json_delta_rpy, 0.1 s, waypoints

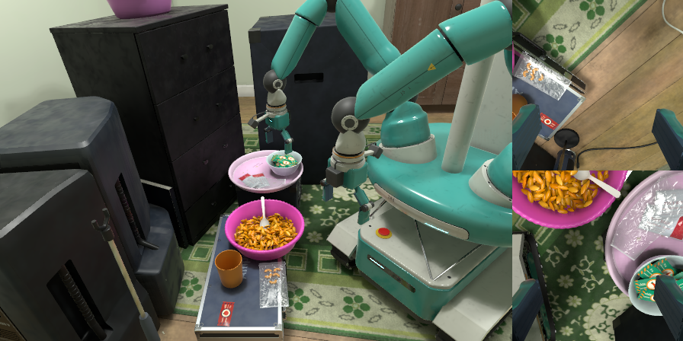R 312 -457 414, 0 0 -100, 0 -100 0, 96. L 437 -37 462, 0 0 -100, 0 100 0, 96. Camera 898 370 955, -43 -73 -53, -83 55 -9

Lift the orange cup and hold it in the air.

{}
